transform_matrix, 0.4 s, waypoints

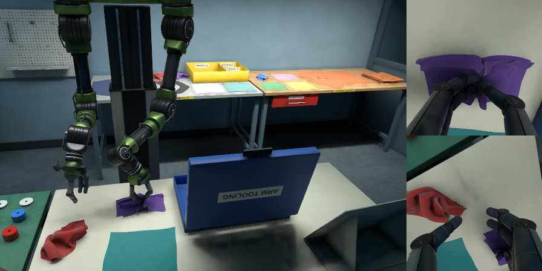R 502 -233 117, 0 0 -100, -94 33 0, 43, tips 0 -30 145, 12 30 147, -12 30 147. L 463 -1 29, 0 -1 -100, 2 100 -1, 0, tips 0 11 144, 12 -1 145, -12 1 144. Base. Camera 1541 12 864, -87 21 -44, 22 98 3
right matrix: -0.328 -0.945 -0.002 0.502 -0.945 0.328 0.004 -0.233 -0.003 0.003 -1.000 0.117; gripper: 0.043; thumb: 0.000 -0.030 0.145; index: 0.012 0.030 0.147; middle: -0.012 0.030 0.147
left matrix: -1.000 0.025 0.003 0.463 0.025 1.000 -0.012 -0.001 -0.003 -0.012 -1.000 0.029; gripper: 0.000; thumb: 0.000 0.011 0.144; index: 0.012 -0.001 0.145; middle: -0.012 0.001 0.144
base: 0.000 0.000 0.000

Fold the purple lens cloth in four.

right gripper: 0.044; thumb: 0.000 -0.031 0.145; middle: -0.012 0.030 0.146
left matrix: -0.996 0.094 0.002 0.462 0.094 0.996 0.001 0.002 -0.002 0.001 -1.000 0.057; thumb: 0.000 -0.016 0.127; index: 0.012 0.019 0.133; middle: -0.012 0.019 0.133
